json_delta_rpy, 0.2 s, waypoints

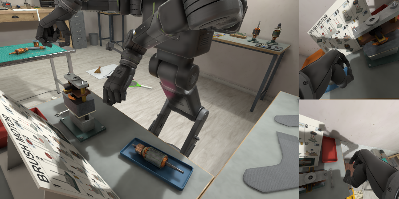R 447 -180 1104, 1 1 -100, 81 -59 0, 10, tips 17 29 106, 17 65 108, 6 43 75, -10 40 66, -21 39 60. L 375 53 952, 0 0 -100, -97 -24 0, 1, tips 18 -34 106, 19 -55 107, 6 -45 62, -10 -43 56, -22 -42 51. Base. Camera 694 490 1303, -64 -56 -52, -69 72 6

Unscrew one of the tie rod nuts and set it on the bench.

{"right": {"position": {"x": -1.9, "y": 60.2, "z": -35.0}, "rotation": {"roll": -0.5, "pitch": 0.5, "yaw": -48.6}, "thumb": {"thumb_x": 0.0, "thumb_y": -0.4, "thumb_z": 0.1}, "index": {"index_x": 0.0, "index_y": -0.4, "index_z": 0.2}, "middle": {"middle_x": 0.0, "middle_y": 0.5, "middle_z": -0.1}, "ring": {"ring_x": -0.1, "ring_y": -0.4, "ring_z": -0.1}, "little": {"little_x": 0.3, "little_y": -0.5, "little_z": -0.3}}, "left": {"position": {"x": 0.0, "y": 0.0, "z": -125.0}, "rotation": {"roll": -0.1, "pitch": -0.2, "yaw": 1.2}, "grip": 0.00, "thumb": {"thumb_x": 0.6, "thumb_y": -4.0, "thumb_z": -1.9}, "index": {"index_x": 0.9, "index_y": 4.5, "index_z": -2.5}, "middle": {"middle_x": 0.0, "middle_y": 0.8, "middle_z": 0.6}, "ring": {"ring_x": -0.1, "ring_y": -0.2, "ring_z": -0.3}, "little": {"little_x": 0.7, "little_y": 0.8, "little_z": 0.7}}, "base": {"forward": 0.1, "left": 0.0, "turn_left": 0.0}}
